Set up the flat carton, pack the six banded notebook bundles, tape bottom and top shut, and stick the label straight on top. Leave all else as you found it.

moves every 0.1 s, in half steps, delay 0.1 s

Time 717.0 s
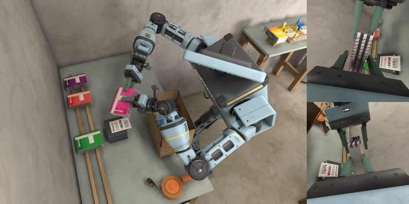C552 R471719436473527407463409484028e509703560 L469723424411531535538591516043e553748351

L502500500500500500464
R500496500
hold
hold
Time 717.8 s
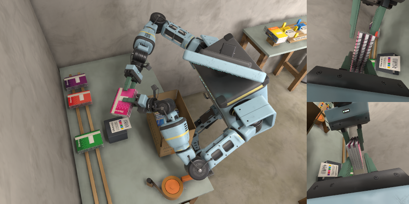C552 R471718436473527407463408484052e509703560 L469723424412531535538591516032e553749351

hold
hold
R502500509
R515490546
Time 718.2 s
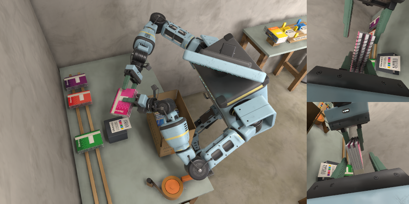C552 R471719436473526407463408485066e509703561 L469723424412531535538591516032e553748351

R518484585502502500500 L504498499498502500500
R483510586504512503500 L529498499486514489500
R443544564507522505500 L556498495471526480500
R419560549509526508500 L567498489464532475500
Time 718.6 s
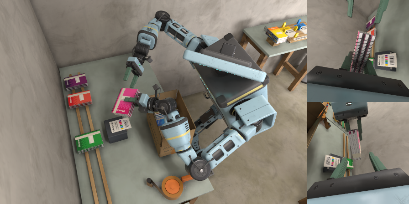C552 R470720451467528410463408485066e516706571 L473723424416538538543590506032e554746349

R413562550507528507500 L570500487463534472500
R416562553507528507500 L571496490463534472500
R416562555509528508500 L573496490462534474500
R419564551509528508500 L574496488462534474500
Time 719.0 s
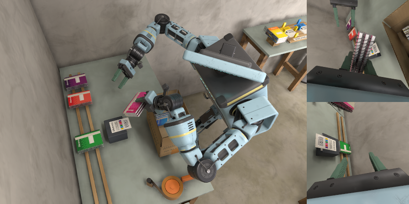C552 R451733462448530420466407487066e517712573 L489723422436564542557576470032e555732343

R423568548506528509500 L572498486463534472500
R428576547506530509500 L572502486463534472500
R432578546509530508500 L572506486463534472500
R436578545509528508500e491550484 L574506484463536472500e497452507
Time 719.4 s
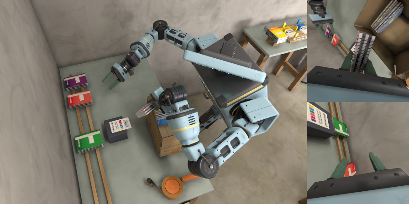C552 R433750474429531437469406489066e515726572 L506723418464588533557548433032e554719343

R437580543508528510500e492554480 L575506482463536472500e507430497
R437580543506528509500e490558476 L573506482462534474500e517414497
R437584543507528507500 L573506480462534474500e520408502
R436580545509528508500 L573502480463534472500e521410508
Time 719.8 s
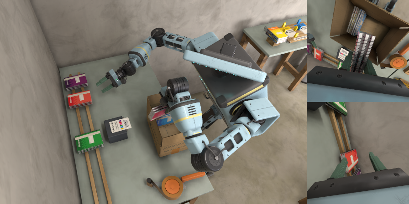C552 R421766482417529452472405490066e514735568 L520725415486598515545520413032e555707343

R443574542509526508500 L567502481464530475500e517420516
R464546526505516505500 L541500488479518484500e510454512
R488514508 L513498494493506495500e506482503
R500500500500502502500 Le502496500
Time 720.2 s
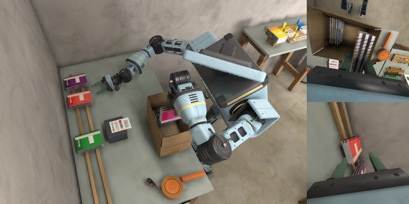C552 R411779489410528466474404490066e512745562 L531725412502600496530496405032e559691345

L500498500500500500500
hold
hold
hold
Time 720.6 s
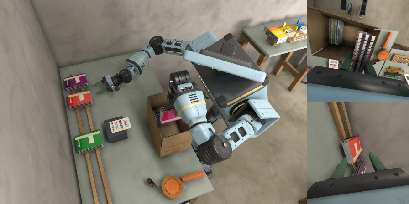C552 R411779489410527466475404491066e512746562 L531725412502600496530496405032e559691345

R482528490500502500500 L502540500498500500500e507494495
R467556483500504500500 L504580501496500499500e504508491
R465562481500504498500 L504598499496500499500e494530491
R468542486 L506594501498500500500e487544493
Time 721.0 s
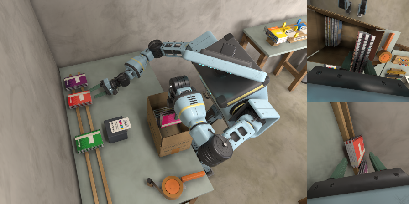C552 R407786487409527468474404491066e511750557 L532736412502600494530494405032e559692344

R472520488 L508594502496500499500e487542495
R475506491 L510594502e486544499
R471506490 L509592504496500499500e484546501
R471506490 L510592502e488550500
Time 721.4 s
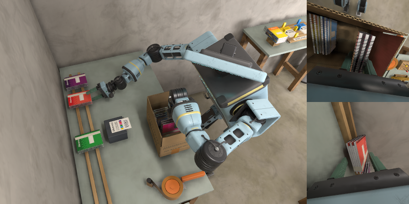C552 R401789485409528469474404491065e508753550 L534757412502600492530492405032e556701343

R481500494 L513588496502500500500e498556489
R491492496 L514580491506500501500e508564481
R496484497 L511568484512500502500e525554466
R504484501 L510556478514500503500
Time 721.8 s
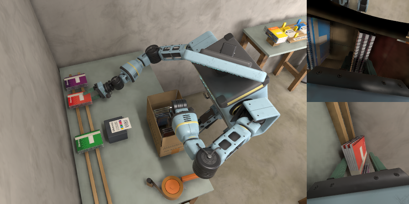C552 R397788483409528468473404491066e506752546 L536776411502600494530494405032e556714341

R504482503 L507544485509500504500
R504494501500500500460 L505536495
R500500502500500500460 L500520500
R498500502500500500460 L502520500
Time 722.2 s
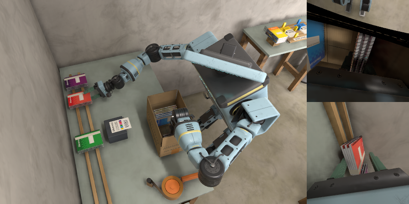C552 R398786484409528469474404491052e506751548 L537783408500600499530499405032e561721336

R498500498500500500460
R498500498500500500463
hold
hold
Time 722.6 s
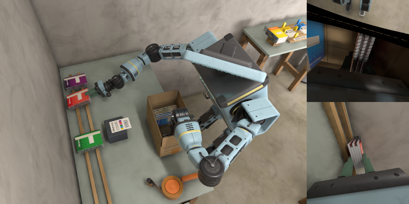C552 R398786484409527469474404492028e506751548 L537783408500600499530499405032e560721336

hold
L502522500502502498519
R500502500502500498500
hold
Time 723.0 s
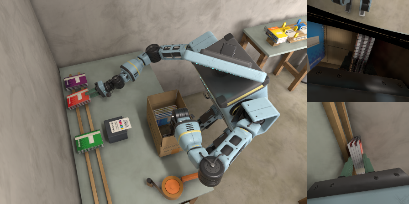C552 R398786484409526469475404492028e506751548 L538785408500600500530499405041e561721336

L498500500
R500492500 L500484500
R500472500 L500462500
R508442500500498498500 L500446500
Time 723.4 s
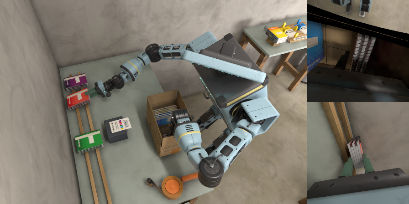C552 R398785483409527469474404491028e506751548 L537784408500600500530500405051e561722336

R522410500 L500442500
R541402490496492499500 L500436500
R556408472494482499500 L500424500e504454503
R566418456493476497500e511444539 L500416500e506446503
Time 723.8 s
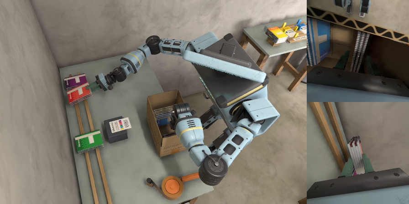C552 R407765481412529462472404491028e507737558 L537768408500600500530500404051e562712335

R569426448493474495500 L500412500e506448503
R570426444493472495500e505468515 L498408500500498500500e507450505
R572428445491470494500e508454522 L500408500e507452507
R574428445489470494500e507442518 L495414503509492506519e519464496
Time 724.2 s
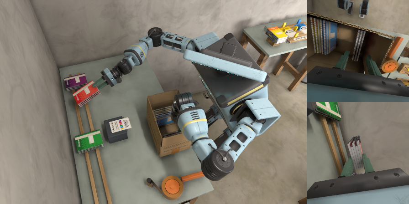C552 R422751469423531444469406489028e509727563 L537749408500600500530500405051e564701336

R574424447491470494500 L488424508525476517500e540478475
R576428444491470494500 L473438511538464526500
R579436442491472494500 L455450514541462528500
R583444441491472494500 L440456517541462528500
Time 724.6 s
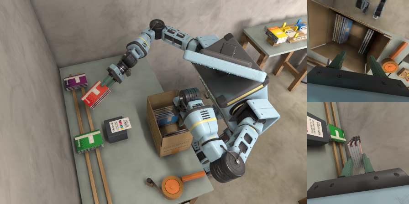C552 R439736458439531427466407488028e510715565 L532734411481596522548528417070e572699330

R585448439491470494500 L431458519541462530500
R585452441491470492500 L429460517541462530500
R587452440491472492500 L430460515541462528500e517514485
R587452440491472494500 L428462514543462531500
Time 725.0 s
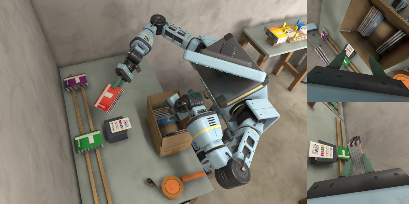C552 R455727446456530415464408486028e510708564 L518727414457582538558558442070e575703327

R587452442491472494500 L428468514541462530500
R568462456493478495500e500460482 L426474514541462530500
R532482480 L424476512541462530500
R505496497 L424478512541462528500
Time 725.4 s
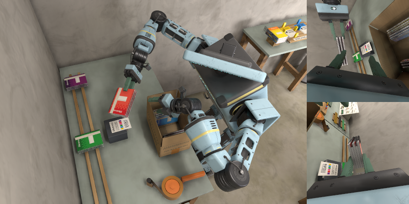C552 R472718435473528408463409483028e510698559 L500719417426552543552585486070e574709327

R498500502498500500500 L424478512541462528500
L443482509534470525500
L475492503
L496498499
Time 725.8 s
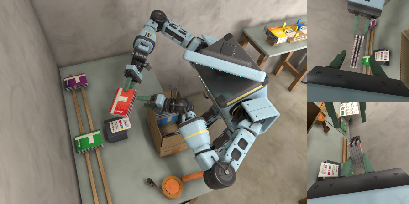C552 R471719435473528408463409484028e510699559 L489715419412530536538591516070e567717331

L500500500500498500500
hold
L500500500500500500500
hold
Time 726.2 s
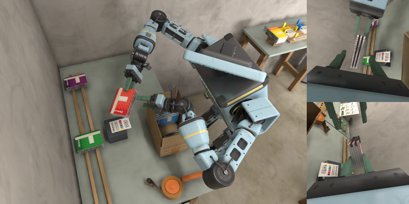C552 R471719435473527408463409484028e510699559 L489715419411530535537591516070e567717331

L498502500
L475514501
L452524505
L446524508
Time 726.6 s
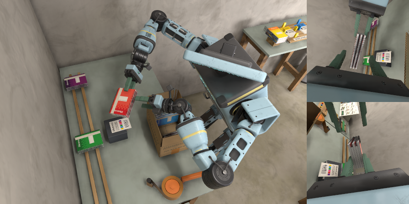C552 R471718435473528408463409484028e510699559 L483718419411530535538591516070e565719332

L451518511500502502500
L459514512
L465512513
L465512513e480500519
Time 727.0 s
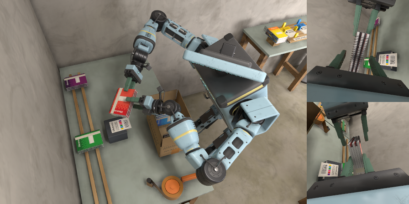C552 R471719435473528408463409484028e509699559 L475721421412530536537592516070e561722336

L467512514500500500460
L480508508500500500460
L495502503500500500460
L500498500500500500460
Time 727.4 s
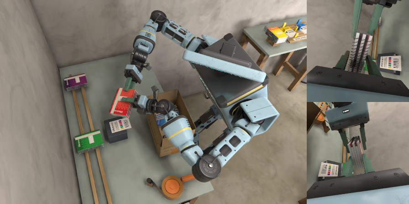C552 R471719435473527408463409484028e509699559 L469723424412530536537592516043e557722339

R498496500496500501500 L502500500500500500464
hold
L502504502500500500500
hold
